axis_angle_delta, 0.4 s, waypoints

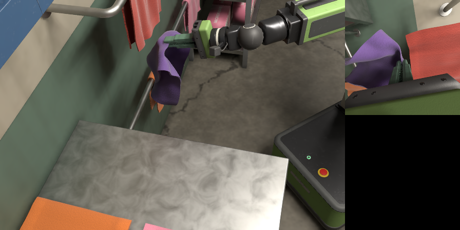R 753 -258 1096, 69 -69 -22, 15 -16 98, 5. Camera 1143 637 1914, -24 -59 -77, -87 48 -9

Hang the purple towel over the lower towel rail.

position: -0.4 -0.7 -0.4; rotation: 0.64 0.75 -0.17 1.3; gripper: 0.0
